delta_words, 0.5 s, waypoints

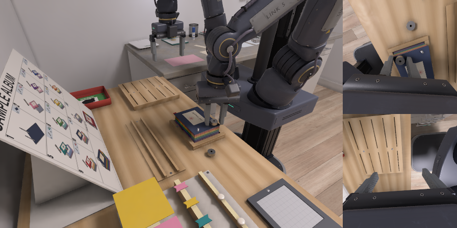R -17 245 782, 0 100 0, 88 0 48, 110. L 120 349 481, 0 100 0, -100 0 -5, 33. Base. Camera 413, -1 56 83, 100 2 0

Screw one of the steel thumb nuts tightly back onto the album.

R right 0 L left 1 ccw 64 B500500500
